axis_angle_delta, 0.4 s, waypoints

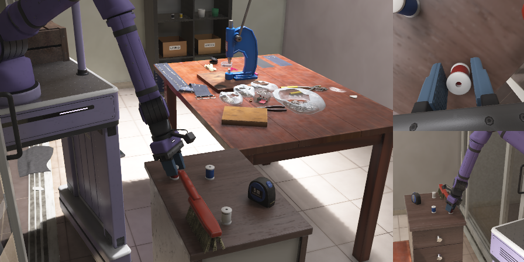R 809 243 835, 31 18 -93, 49 -87 0, 32. Camera 1797 -354 1481, -75 51 -41, 56 83 1

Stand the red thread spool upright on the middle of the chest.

position: 0.8 0.4 1.4; gripper: 2.2
